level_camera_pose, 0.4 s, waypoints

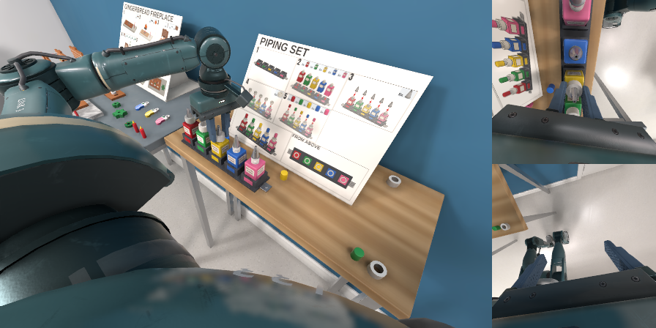R 415 194 -106, 0 100 0, 75 0 -67, 110. L -70 346 447, -2 100 0, -79 -2 -61, 28. Base. Camera 436, 0 72 70, 100 0 0
R604548224500600500575500433110 L482586362498600500421498439028 B500500500

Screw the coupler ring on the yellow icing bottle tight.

L482586362498600499404498527023
